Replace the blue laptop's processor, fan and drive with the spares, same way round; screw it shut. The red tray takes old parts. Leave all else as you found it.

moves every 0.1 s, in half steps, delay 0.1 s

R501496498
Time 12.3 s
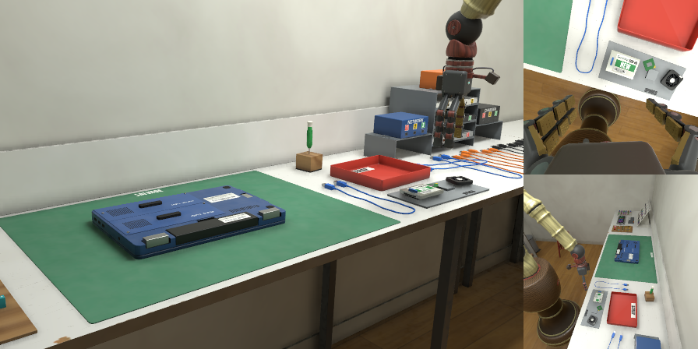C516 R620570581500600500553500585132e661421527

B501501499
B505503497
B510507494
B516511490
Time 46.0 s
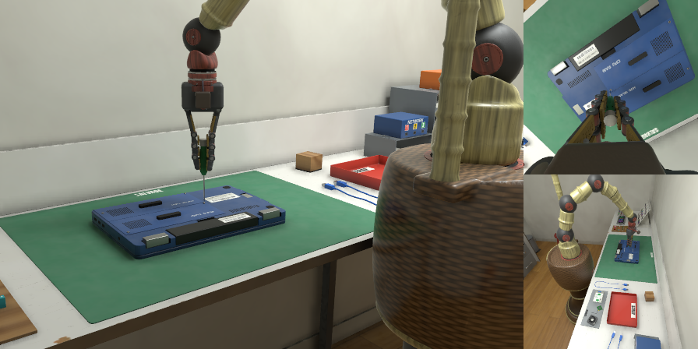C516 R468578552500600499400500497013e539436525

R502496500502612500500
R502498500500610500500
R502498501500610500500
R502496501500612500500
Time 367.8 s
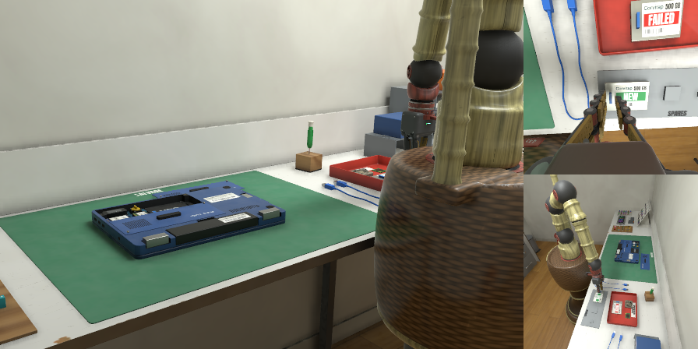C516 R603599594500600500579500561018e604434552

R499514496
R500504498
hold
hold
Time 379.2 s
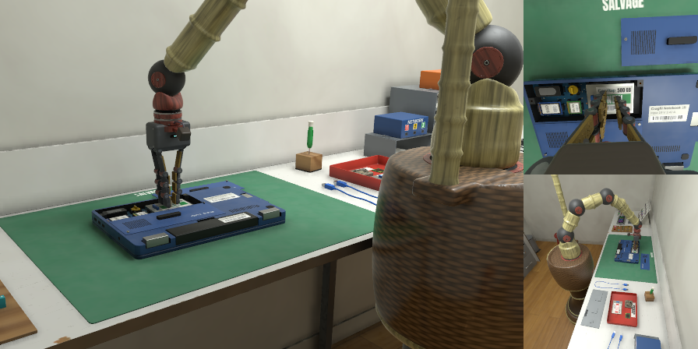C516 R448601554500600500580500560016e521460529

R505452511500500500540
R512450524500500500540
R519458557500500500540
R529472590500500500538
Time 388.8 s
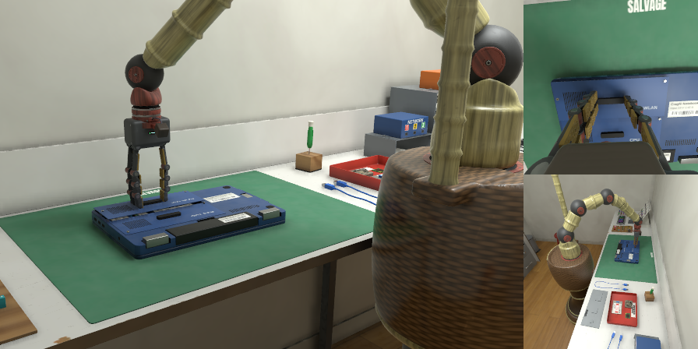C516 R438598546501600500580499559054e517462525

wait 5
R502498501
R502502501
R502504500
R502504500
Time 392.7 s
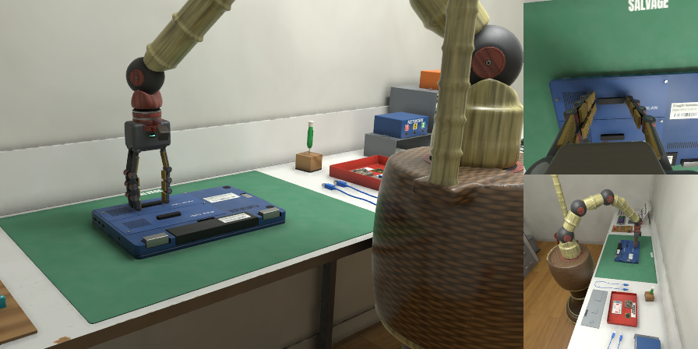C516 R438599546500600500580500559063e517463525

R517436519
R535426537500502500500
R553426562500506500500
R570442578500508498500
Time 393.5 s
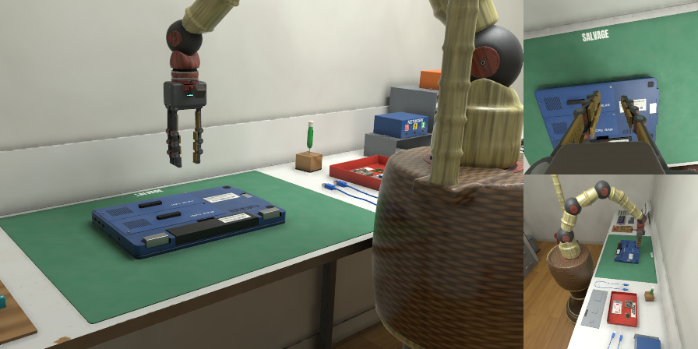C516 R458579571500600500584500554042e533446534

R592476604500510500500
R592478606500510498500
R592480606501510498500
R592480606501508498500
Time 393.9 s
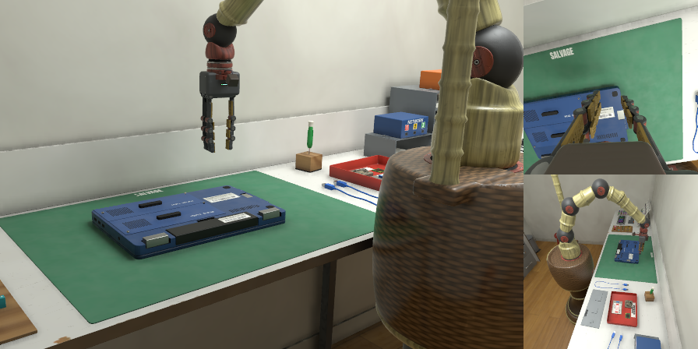C516 R477575592500600499588501548042e544441543

R590476604502508500500
R592478604502510500500
R592478606502510500500
R592480606501510498500
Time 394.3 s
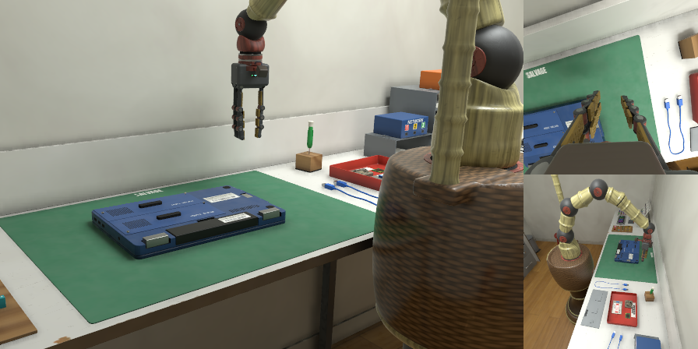C516 R496571614499600500591501542042e554439552

R592480606501508498500
R592480604501508498500
R592478606502510500500
R592480604500510500500
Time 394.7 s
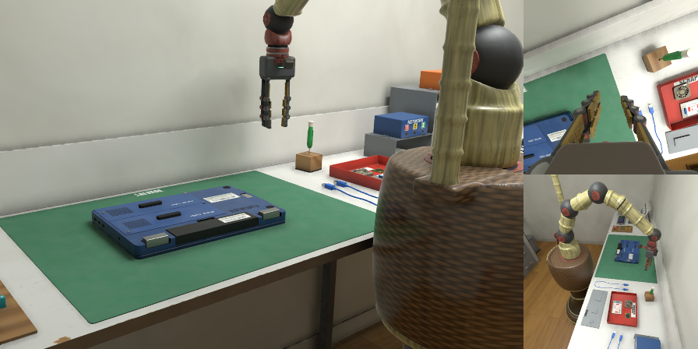C516 R514567637500600500593500536042e562440562

R590480604500510500500
R587480599502508500500
R575484585502506500500
R561486568
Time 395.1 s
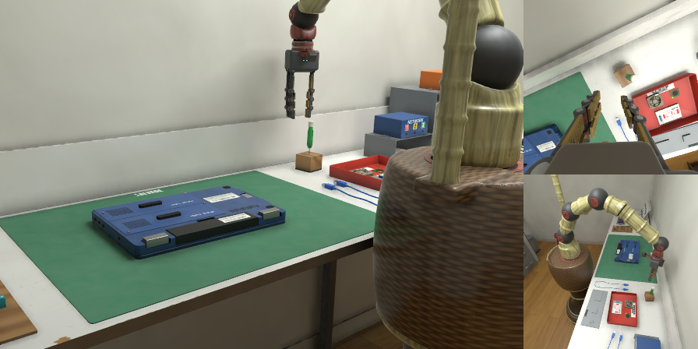C516 R532564658499600499595501530042e571444573

R541488544
R524490525
R511494510
hold
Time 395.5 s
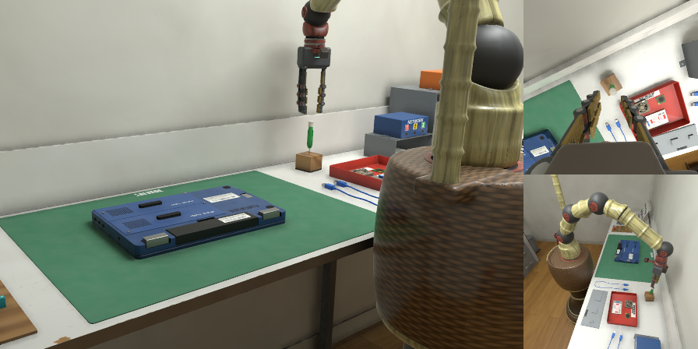C516 R540562667499600499596501530042e575447578

hold
hold
hold
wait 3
R499496496
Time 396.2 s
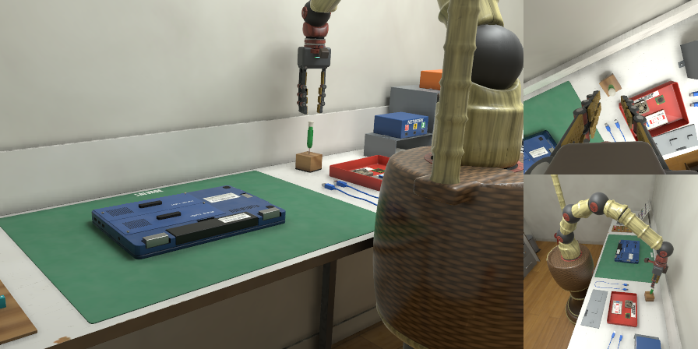C516 R540562668499600500596501530042e575448579

R497496495
R495496495
hold
hold
hold
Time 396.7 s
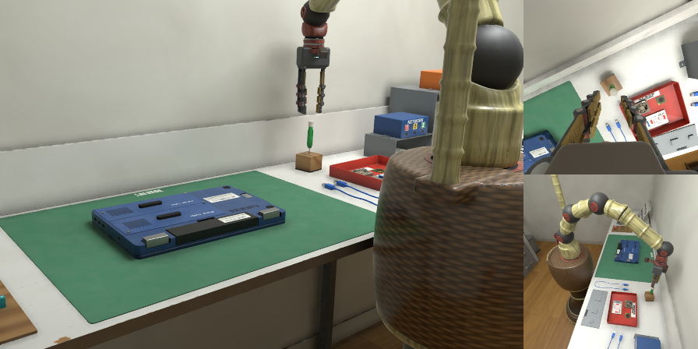C516 R540562667500600500596501530042e575448579

R500514498500480498500
R500532498500458498500
R498556499498434499500
R498568499496422499500
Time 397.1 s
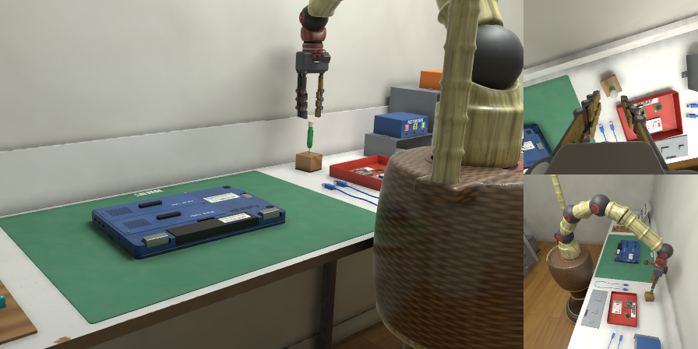C516 R539567667501600499588500548042e574450580

R499578496498444499500
R500574498500476500500
R501556498502496500500
R501534496
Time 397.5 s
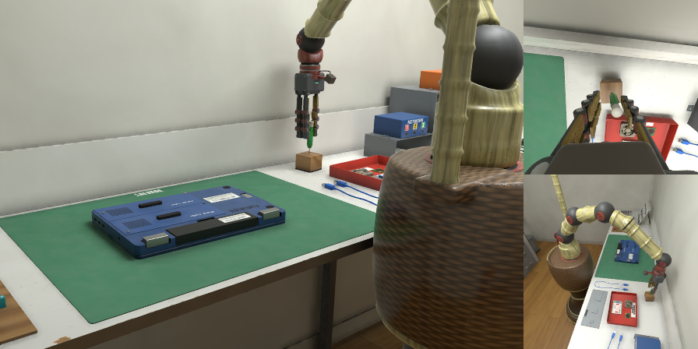C516 R539583668502600497567501574042e572458585

R501512496
hold
hold
R500496498
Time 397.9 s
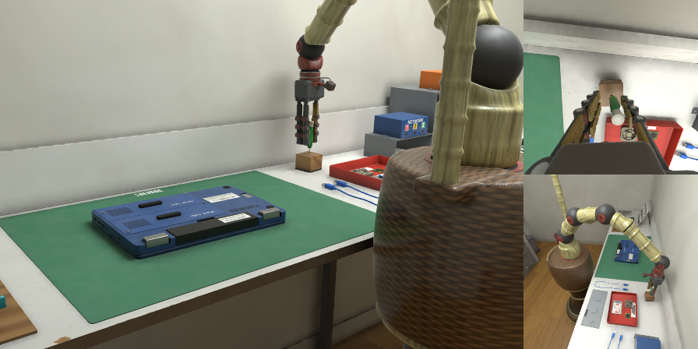C516 R539586668502600498568500573042e571461586

R500496498500500500460
R500496498500500500460
R500496498500500500460
hold
hold
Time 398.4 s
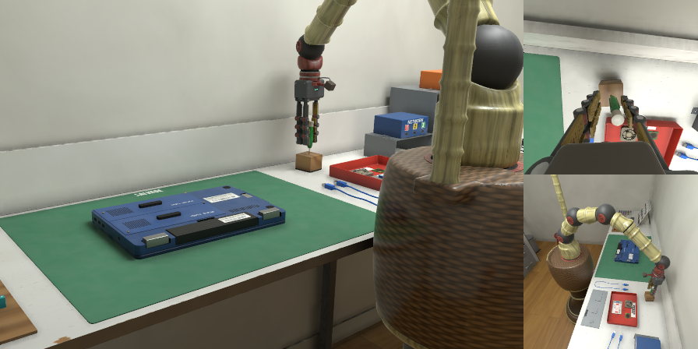C516 R539586668502600498568500573042e571461586

R501496496500500500460
hold
hold
R500496498
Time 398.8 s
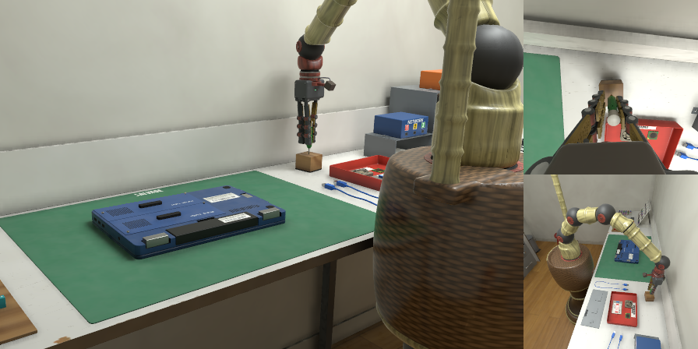C516 R539586668502600498568500573023e571461586

hold
hold
hold
hold
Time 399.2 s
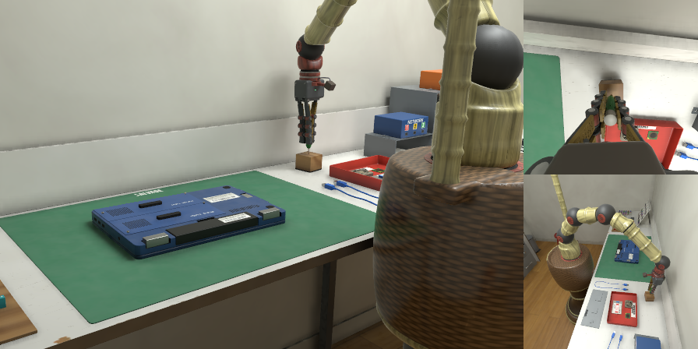C516 R539586668502600498568500573013e571461586

hold
hold
hold
R501480496502500501500
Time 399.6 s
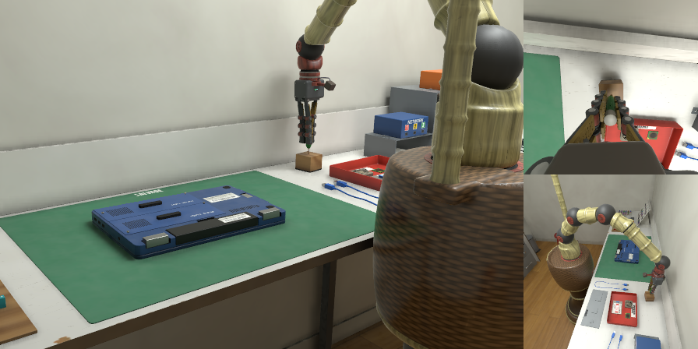C516 R539586668502600498568500573013e571461586

R503462495505500503500
R503432495505500505500
R500414492503498503500
R488410476500490500500
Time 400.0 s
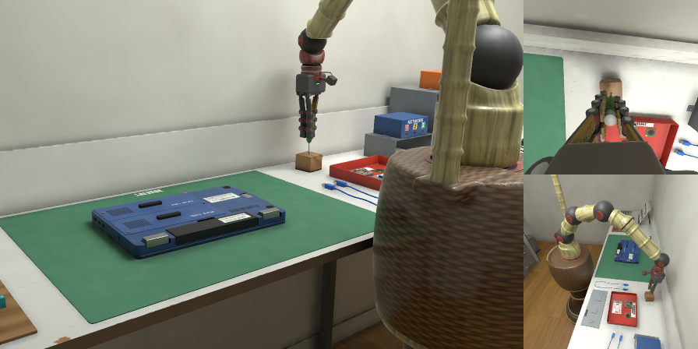C516 R540580667500600500568500573013e573456583

R473424455498476499500
R457444428498454499500
R444460410498432500500
R439476395498416500500
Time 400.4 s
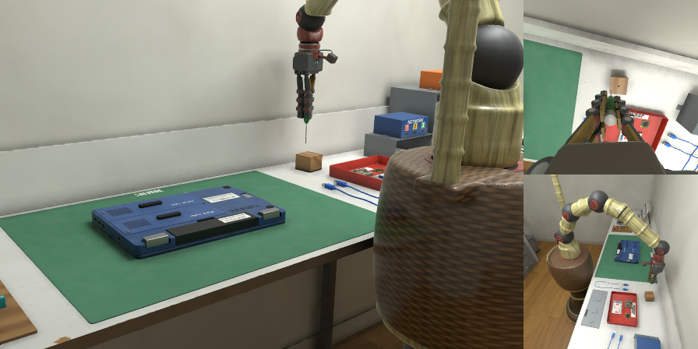C516 R535564659500600500554500584013e572445574

R435484390498408500500
R433492386498404500500
R430496385498400500500
R430498383498398500500
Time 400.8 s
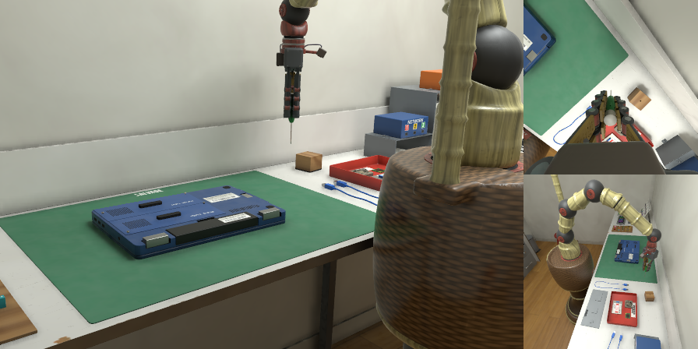C516 R521561637500600500493500600013e568436561

R432498382499398502500
R432498384499400502500
R432500384498400500500
R432500384498398500500
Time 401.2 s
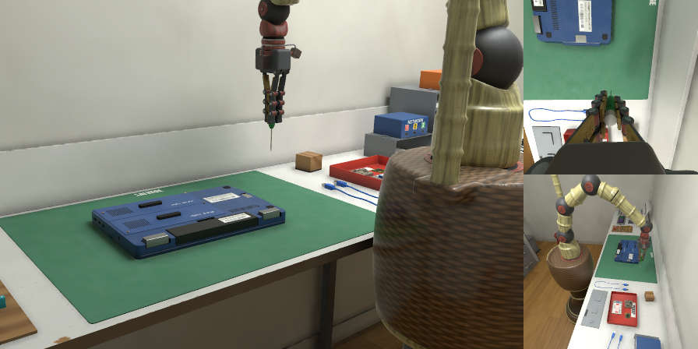C516 R507562612500600501428500569013e563431548

R430500385498398500500
R432498384496398501500
R433500386496400501500
R433502388497400503500
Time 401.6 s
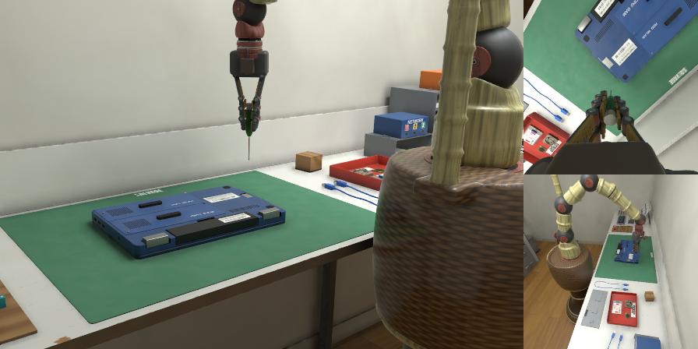C516 R492562588501600501400501503013e558429537

R435506390499404502500
R438514393498410500500
R442520402498420500500
R452528419496440501500
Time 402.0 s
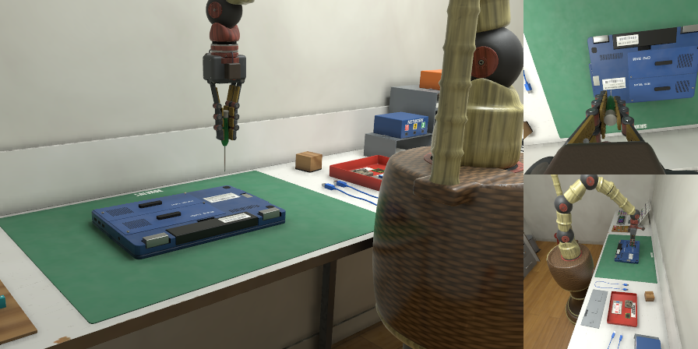C516 R478564565501600501421501439013e551430527

R463534439499462502500
R479532464499482502500
R492524485499494502500
R501512496
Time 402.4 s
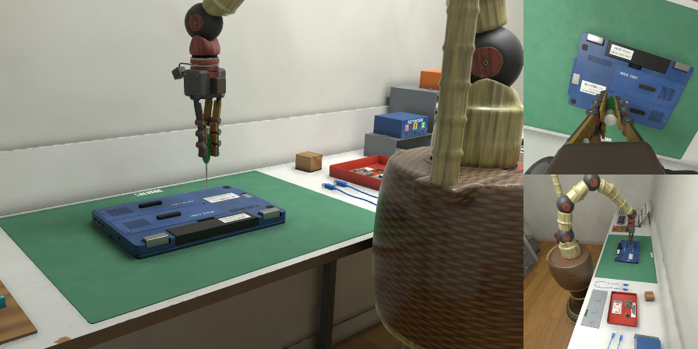C516 R470571551501600501444501417013e544434523

hold
R502496500
hold
hold
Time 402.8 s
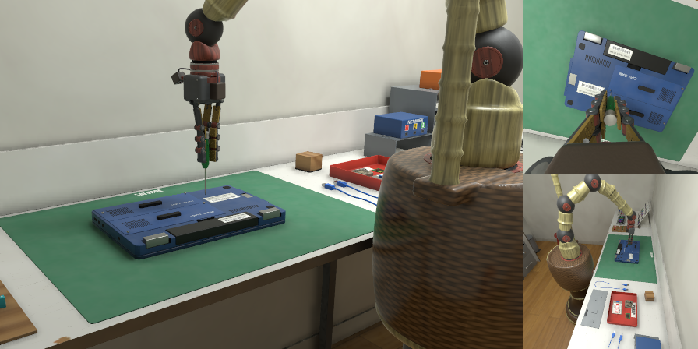C516 R469573551500600500445500417013e543435523

hold
R504496501
R507496503
R507496503
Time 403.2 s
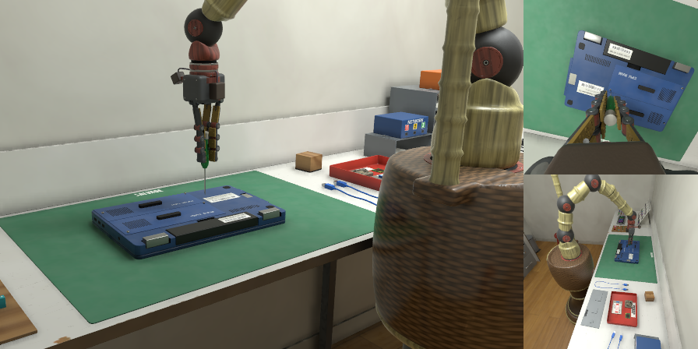C516 R469573551500600500445500417013e543435523

hold
hold
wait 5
R500506502
R497516505
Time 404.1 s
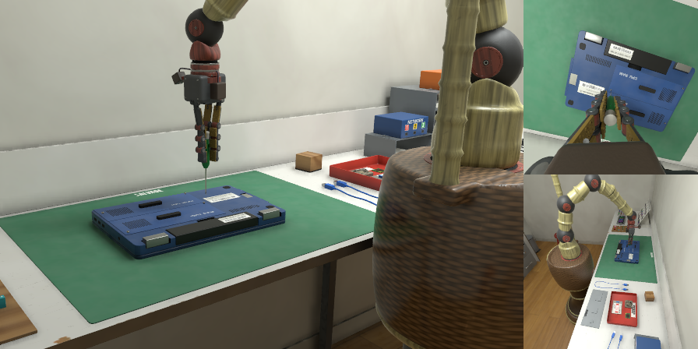C516 R470573551500600500445500417013e544435524

R497522505
R497518505
R500512502
R504508499
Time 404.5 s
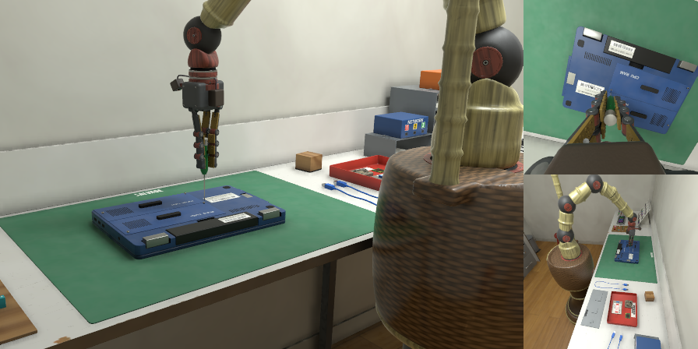C516 R469578552501600500445500417013e541437525

hold
hold
R504506499
hold
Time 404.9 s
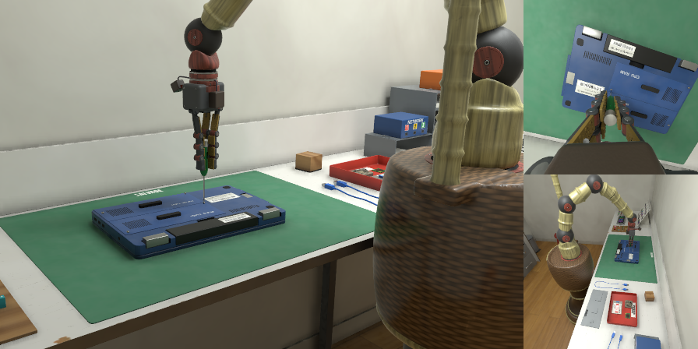C516 R469578552500600500444500417013e541438525

R504506499500508500500
R506506499500546500500
R505504497500588500500
R505504497500612500500
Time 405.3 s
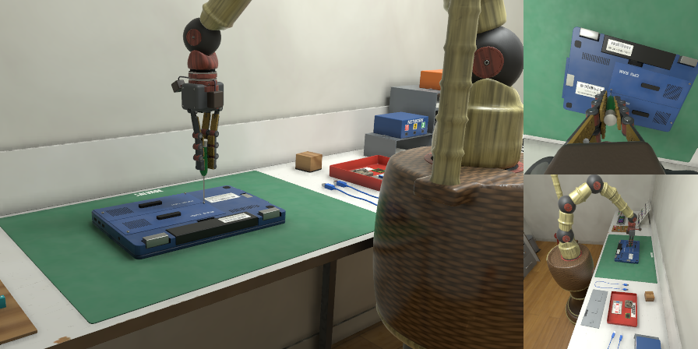C516 R468578552500600500435500424013e540438525

R503504497502618500500
R503504497500618500500
R503504497500618500500
R504504499500620502500
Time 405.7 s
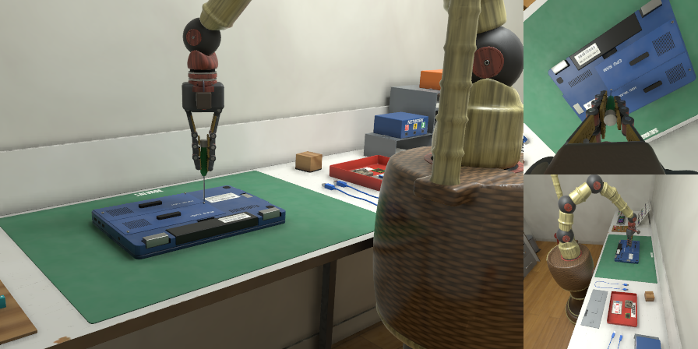C516 R468578552500600500400500495013e540438525

R504504499500620502500
R504504499500618500500
R502504500500618500500
R502504500502618500500
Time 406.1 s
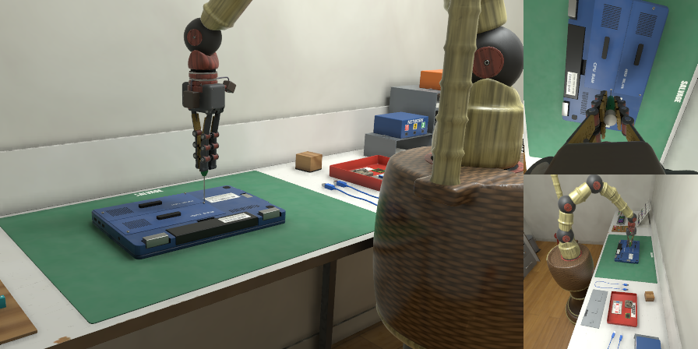C516 R468578552500600500430500572013e540438525

R502504500502618500500
R504504499502618501500
R504504501500620502500
R504504501500620502500
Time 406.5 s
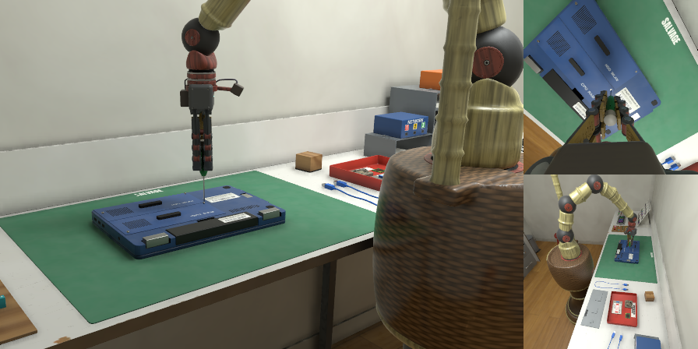C516 R468578552501600500506500600013e540438525

R504504501500618500500
R504504501502618500500
R504504501502618500500
R506504501502618501500
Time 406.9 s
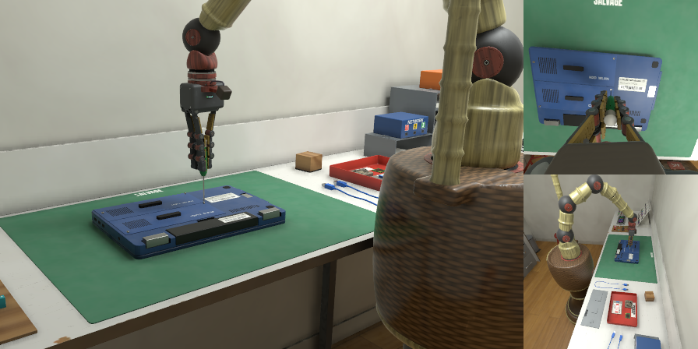C516 R468578552500600499579500562013e540438525

R506504501502618501500
R506504501502620500500
R506504501502620500500
R506504501502618500500
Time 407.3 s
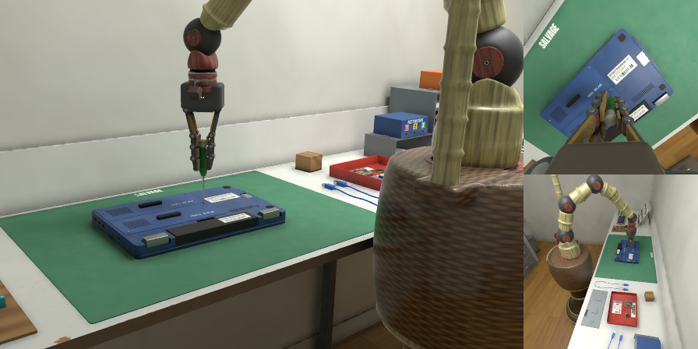C516 R468578552500600500598500482013e540438525

R506504499502618500500
R506504499502618500500
R506504499502618500500
R506504499500618500500
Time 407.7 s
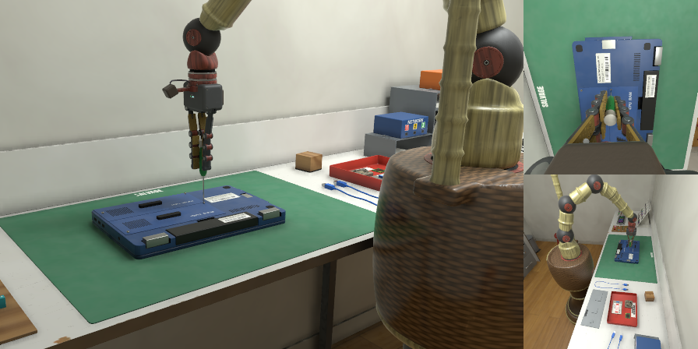C516 R468578552500600500553500415013e540438525

R506504499500612500500
R504498499500572500500
R504492499502522500500
R502492500500458500500
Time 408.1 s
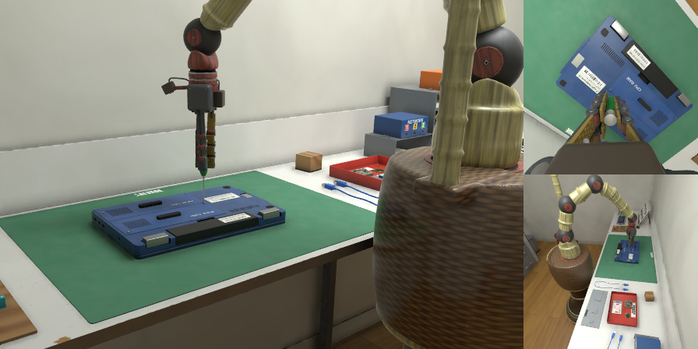C516 R468578552500600500484500401013e540438525

R502492500500410500500
R504494499500384500500
R502496500500380500500
R502496500498380500500
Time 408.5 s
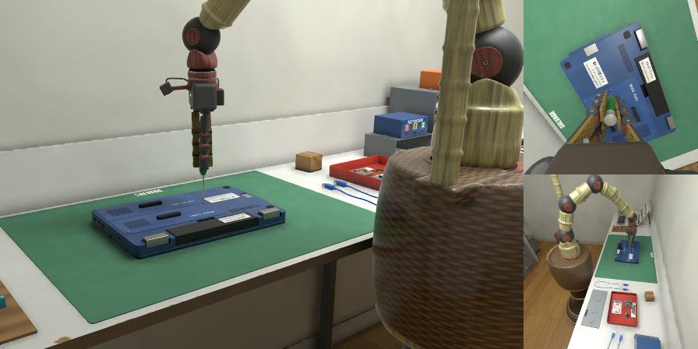C516 R468578552501600500524500403013e541437525

R502496500498380500500
R502496500498380500500
R502496500500380500500
R502496500500378500500
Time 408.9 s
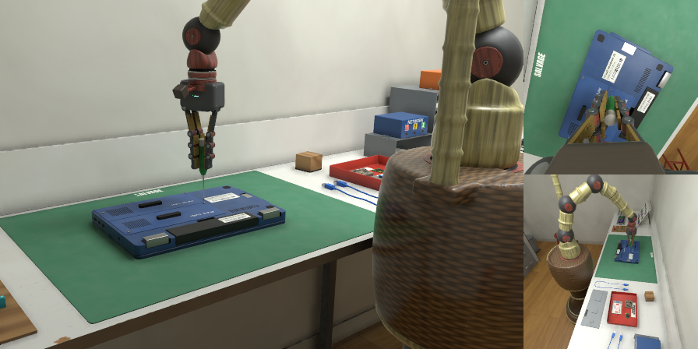C516 R468578552500600500594500465013e540437525

R502498500498378500500
R504498499498380500500
R504496499498380500500
R503496497500380500500
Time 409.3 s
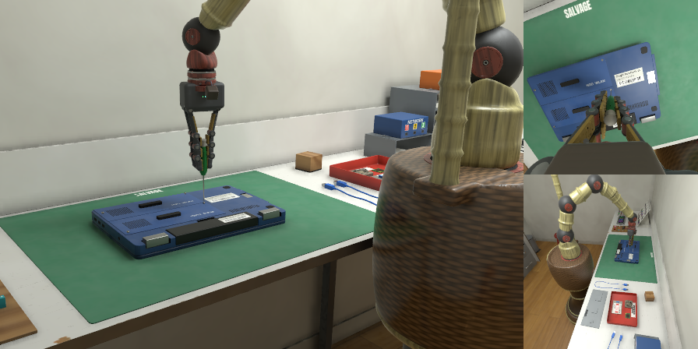C516 R468578552500600500587500549013e540437525

R501496498500380500500
R502498500500378500500
R504496499498378500500
R504496499498380500500
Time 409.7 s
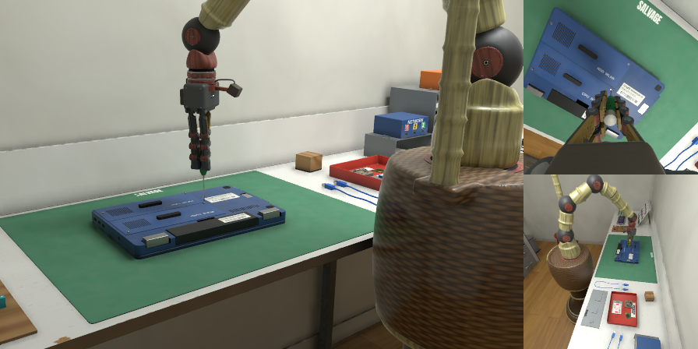C516 R468578552500600500519500598013e540437525

R504496499499380502500
R504496499500378502500
R504496499500378500500
R504496499500380500500
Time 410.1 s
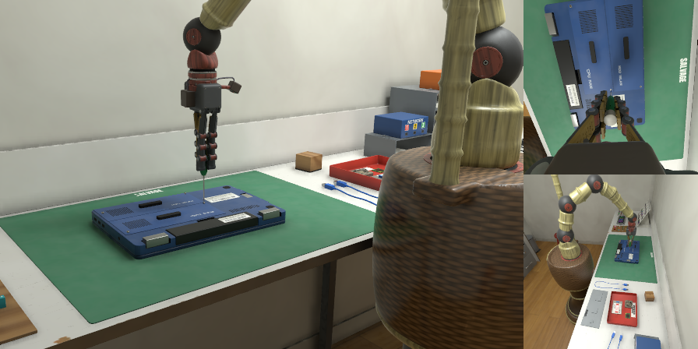C516 R468578552500600500437500578013e541437525

R504498501500388500500
R506502501500428500500
R506506499500470500500
hold
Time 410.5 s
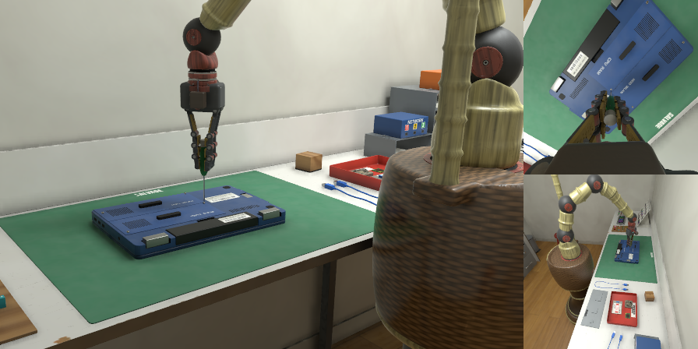C516 R468578552500600500401500515013e540437525

hold
hold
R502504500498550500500
R501504498500598500500
